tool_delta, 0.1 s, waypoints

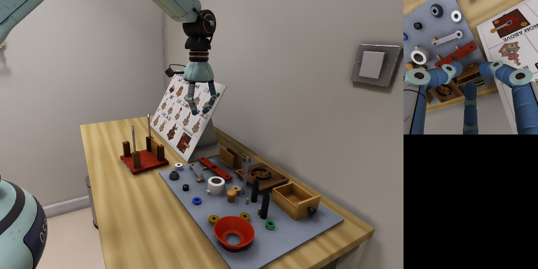R -6 225 750, 1 100 -5, 47 4 88, 26, tips 0 -21 147, 18 10 147, -18 10 146. Base. Camera 428, 1 39 92, 100 -3 0

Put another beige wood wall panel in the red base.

R423527499506505535501t500500499i500500499m499500501 B500500500
